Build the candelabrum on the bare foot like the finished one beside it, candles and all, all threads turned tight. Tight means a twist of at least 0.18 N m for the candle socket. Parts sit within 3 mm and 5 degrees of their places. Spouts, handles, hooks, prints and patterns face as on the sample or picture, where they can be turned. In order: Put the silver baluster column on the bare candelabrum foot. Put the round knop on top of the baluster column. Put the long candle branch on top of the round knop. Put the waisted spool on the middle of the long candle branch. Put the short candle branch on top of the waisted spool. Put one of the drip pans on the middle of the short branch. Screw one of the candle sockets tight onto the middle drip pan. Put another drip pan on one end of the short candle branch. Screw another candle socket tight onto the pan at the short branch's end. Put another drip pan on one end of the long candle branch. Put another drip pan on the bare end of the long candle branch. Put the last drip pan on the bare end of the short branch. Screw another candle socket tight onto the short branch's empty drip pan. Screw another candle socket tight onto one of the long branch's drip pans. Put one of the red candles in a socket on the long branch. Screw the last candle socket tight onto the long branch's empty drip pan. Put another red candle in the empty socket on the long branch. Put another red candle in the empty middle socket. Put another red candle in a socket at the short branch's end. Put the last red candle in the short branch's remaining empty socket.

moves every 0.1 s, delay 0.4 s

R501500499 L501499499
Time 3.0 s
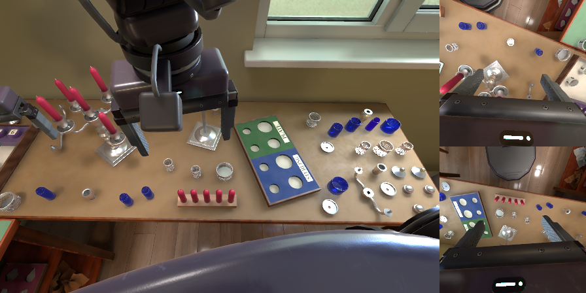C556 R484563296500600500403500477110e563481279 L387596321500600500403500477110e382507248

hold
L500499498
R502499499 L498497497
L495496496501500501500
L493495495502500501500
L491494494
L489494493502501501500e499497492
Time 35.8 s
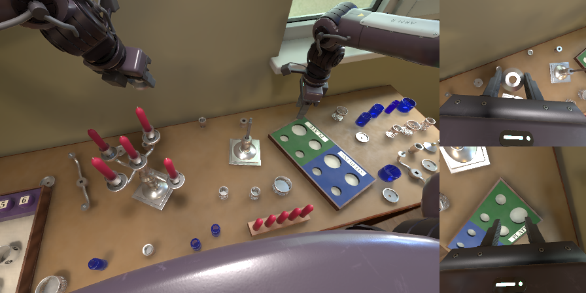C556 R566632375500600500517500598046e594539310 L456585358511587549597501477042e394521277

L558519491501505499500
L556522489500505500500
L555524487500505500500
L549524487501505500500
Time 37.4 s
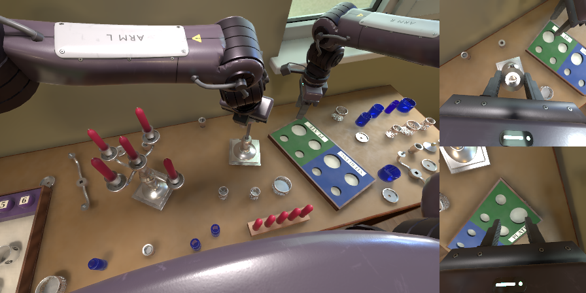C556 R566632375500600500517500598046e593539310 L517607349520587545591500458042e434529297

hold
L503504508
L507510517
L508514518
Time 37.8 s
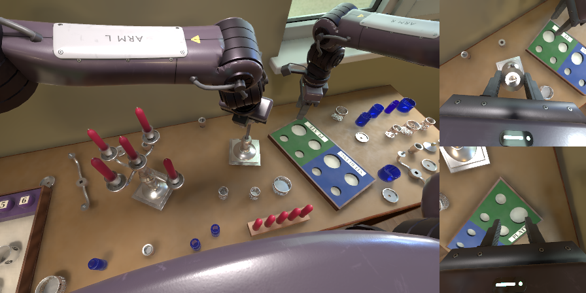C556 R566632375500600500517500598046e594539310 L517607348520587545591500458042e433529297

L507514514
L503515506
L500515500
L498518498
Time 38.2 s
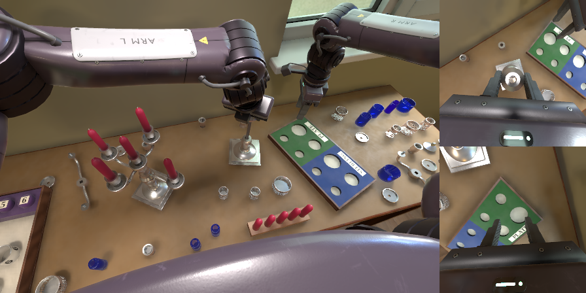C556 R566632375500600500517500598046e594539310 L520611354520587545591500458042e438532298

L499522498
L500527499
L499532499
L499533498
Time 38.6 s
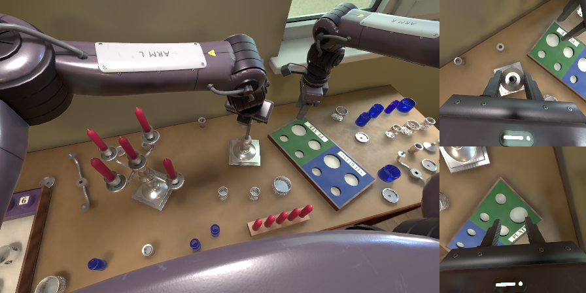C556 R566632375500600500517500598046e594539310 L521619356520587545591500458042e440536299

L499531498e508518502
L499523498e507513501
L499514498e505509501
L499506498e503505500
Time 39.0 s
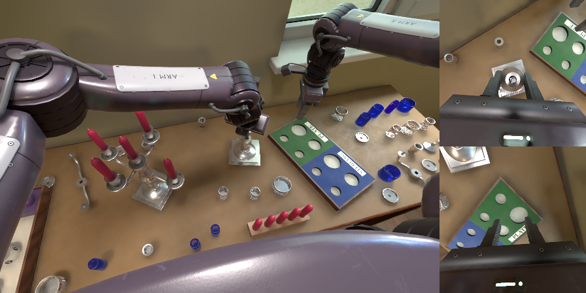C556 R566632375500600500517500598046e594539310 L521632356520587545591500458042e441544300

hold
hold
L499502499500500500514
hold
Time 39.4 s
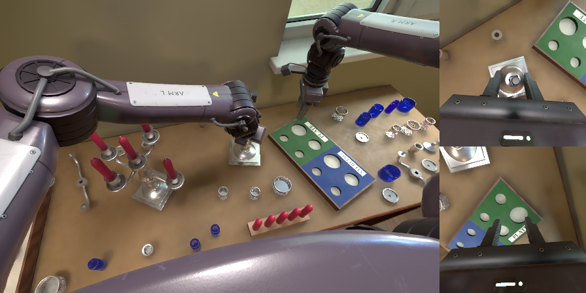C556 R566632375500600500517500598046e594539310 L521640356521586546591500459042e443547300

hold
L499501498
hold
hold
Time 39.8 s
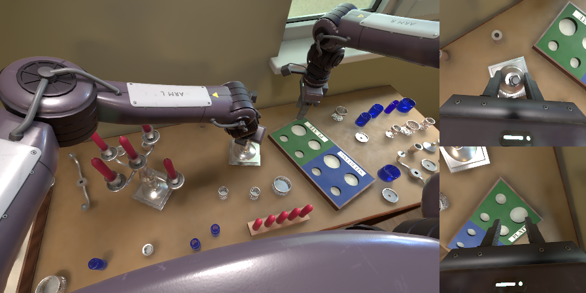C556 R566632375500600500517500598046e594539310 L521640357521586546591500459042e443547300

L498496498
L496486492
L492474486500499500494
L488462482500498500500
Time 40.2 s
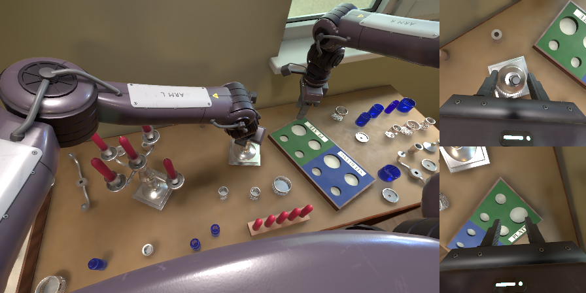C556 R566632375500600500517500598046e594539310 L521640356521586546591500459056e443548300

R498498496 L483454480500496500500
R491496489 L477448479499494500500
R482493482 L472445479499492500500e477469491
R470487475 L468446478500491500500e475469488
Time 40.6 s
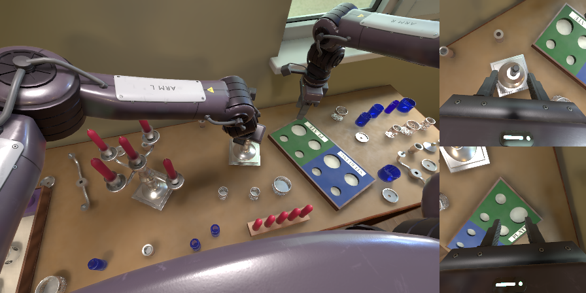C556 R566632375500600500517500598046e594539310 L518630351520586546592500460056e437541299

R460483473 L465447477500491500500e473470485
R451482479e484485509 L461449477500492501500e473463479
R447484490e471482516 L458452478499492501500e474455470
R447495506500499500500 L454456478499491500500e472455462
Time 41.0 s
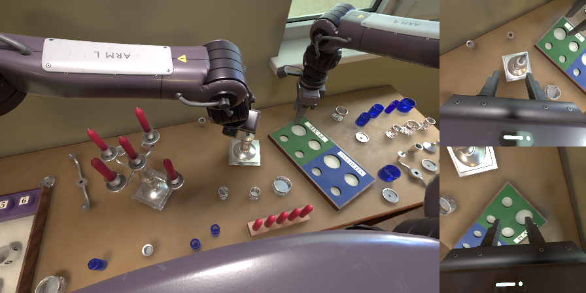C556 R558629368500600500517500598046e596538308 L506607343515586548595500470050e425528295

R452510520 L451459478499491500500e469460456
R462524529 L447464478499491500500e467466451
R472535533 L445468478499491500500e464479451
R481541532 L442474478500492501500e463489450
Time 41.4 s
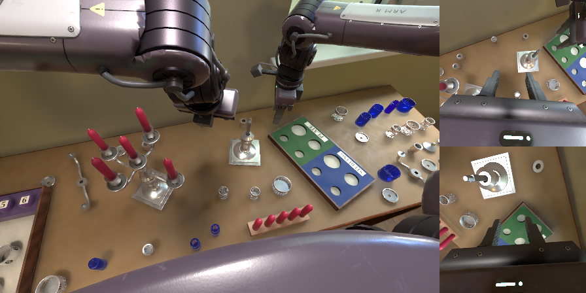C556 R537624365500600500517500599046e586533314 L489586334509586550598500482050e413509283

R488542530 L439481479500492501500e461500451
R493536525 L437488480499491500500e460513455
R496528518 L435496482499491500500e463518455
R499515510 L435505484499491500500e468522456
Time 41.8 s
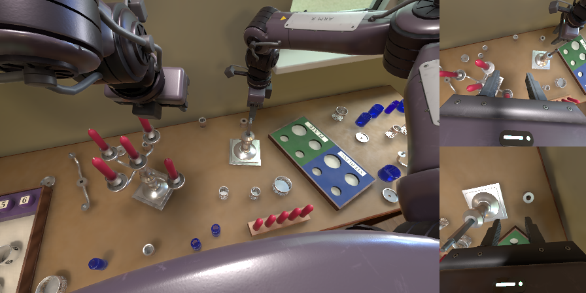C556 R524638379500600499517501599046e565541323 L465572325502586551600500495050e397499260

L437512486500491500500e470531462
L439520489500492501500e472539469
L441527492499492501500e477541475
L445535495499491500500e481544480
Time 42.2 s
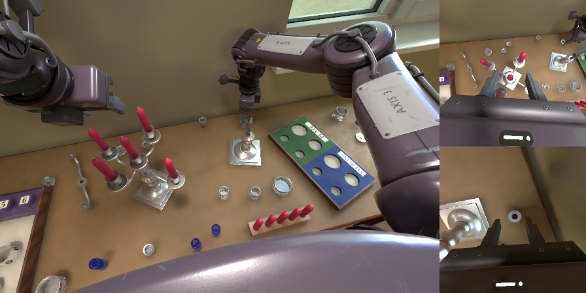C556 R521651388500600499517501599046e552551325 L437570318496586550600500508050e380507239

R501500499 L448541498500491500500
L453547500500491501500
L459551502500491501500
L464554505500491501500
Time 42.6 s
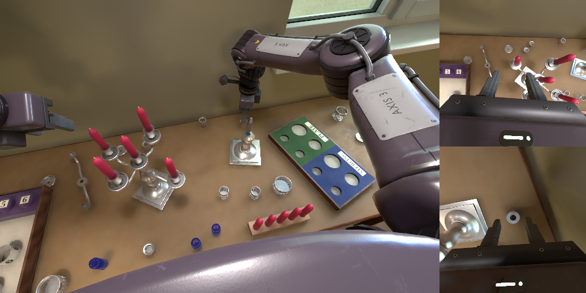C556 R521651388500600500517500599046e552551326 L411582315491587549598499520050e369525227

L468557507500491501500e497521502
L473559509500491501500e498517508
L477562510500491501500e499511516
L482561512501492501500e499508524
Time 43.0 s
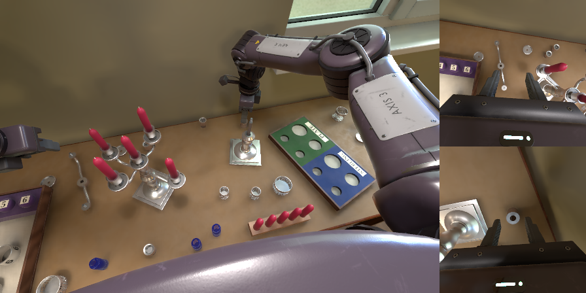C556 R522651388500600500517500599046e553551326 L393604317484587547594499533050e366540221

L487561512501492500500
L492555511501493500500
L496544510500494501500
L499525506
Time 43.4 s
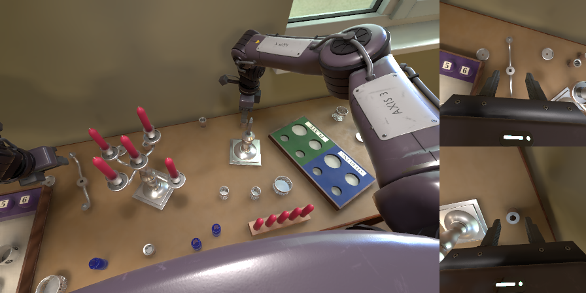C556 R522651388500600500517500599046e553551326 L382630321478587544589500545050e366546227

L501508502501499500500
hold
hold
hold
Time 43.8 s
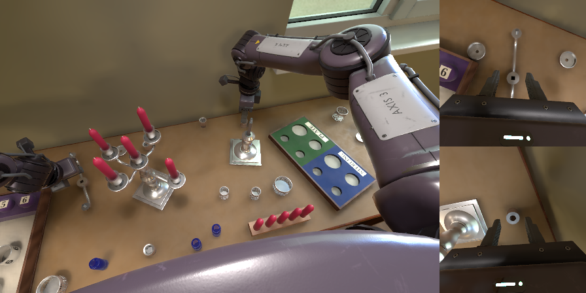C556 R522651388500600500517500599046e553551325 L380649325473587542585501552050e367549238

hold
R502501499
L502499501
R502500498
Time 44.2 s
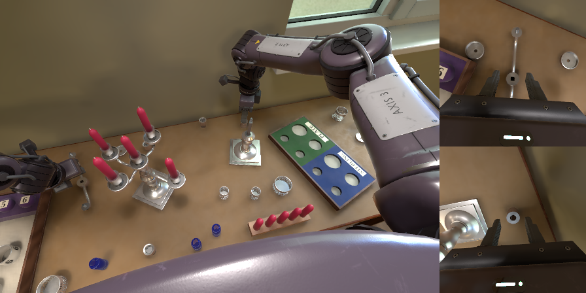C556 R522651388500600500517500599046e553551326 L380650326474586543585500552050e367549238

hold
hold
R501508499 L501508499
R502518499 L501518499e502509509
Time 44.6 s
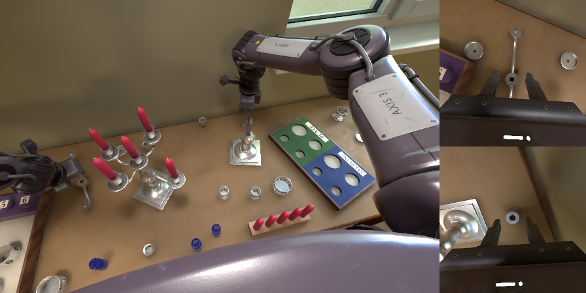C556 R522651388500600500517500599046e553551326 L380650326474586543585500552050e367549239

R501523498 L501523499e501512509
R501522498 L501522499
R501518498 L501517498500500500500
R502512498 L501512498
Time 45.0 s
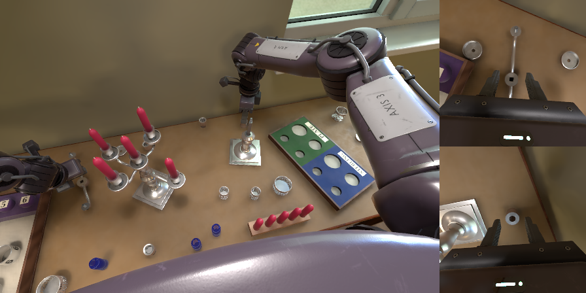C556 R522655388500600500517500599046e551554326 L380654326474586543585500552050e367551240

R502505498 L502505499
hold
hold
R501499499500500500492 L500499499500500500492
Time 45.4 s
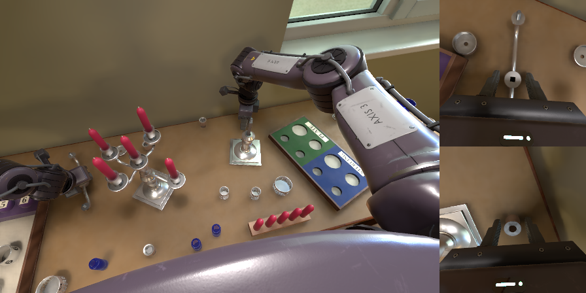C556 R522663388500600500517500599046e548559325 L380662326474587542585500552050e368554243

hold
R501499498
hold
hold
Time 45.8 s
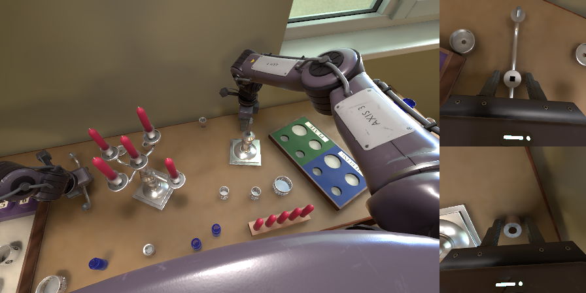C556 R522664388500600500517500599046e548560325 L380662326474587542585500552050e368554243

R502499498500500500492 L501499499500500500492
hold
R501499498500500500492 L501499500500500500492
hold
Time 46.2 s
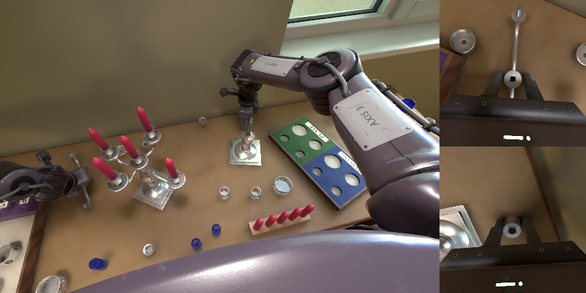C556 R522664388500600500517500599038e548560325 L380662326474587542585500552042e368554243

hold
hold
R501499498500500500492
L501499499
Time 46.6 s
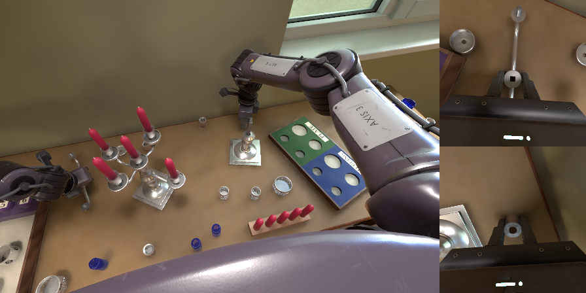C556 R522664388500600500517500599028e547560325 L380662326474587542585500552033e368554243

hold
hold
hold
R502499498
R502498497 L501498498
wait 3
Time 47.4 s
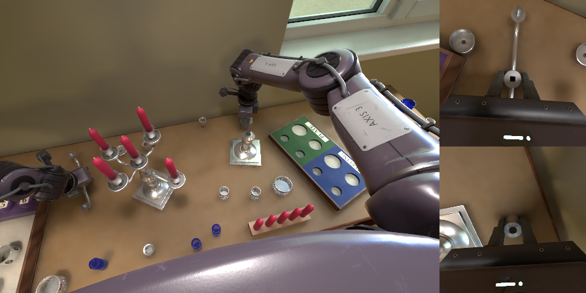C556 R522664388500600500517500599028e547560325 L380662326474587542585500552033e368554243

R501486498 L501486500
R502471496 L501472501500502501500
R505459485e530477501 L502459506500511500500
R508453473e543472498 L504450512500521500500e496486480
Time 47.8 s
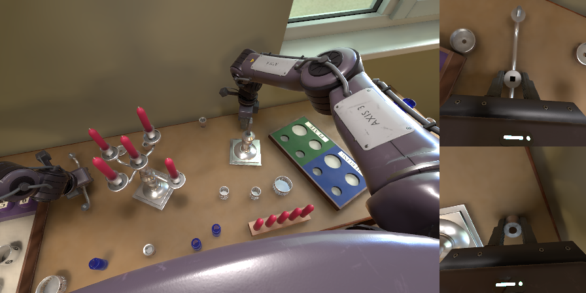C556 R522663388500600500517500599028e548559325 L380662325474587542585500552033e368554243

R513448467 L507443517500528500500e498485484
R518449463 L511442520501531500500e499486491
R527455462 L516443521501532500500
R536462464e546474477 L522444521500532500500
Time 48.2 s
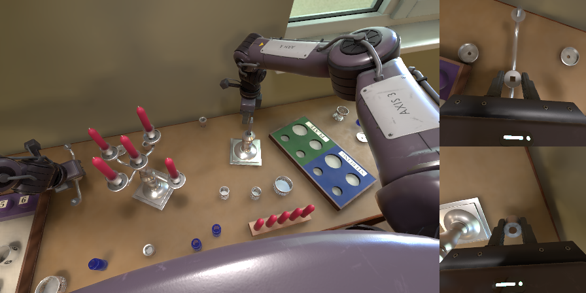C556 R523647382500600500517500599028e562548324 L381646328482587546593500537033e366549234

R549480474e541479475 L529447521500532501500
R559497487499501500500e536493477 L534449521500532501500
R560509506e525506485 L539453520500532500500
R556514521e510510495 L544457520500532500500
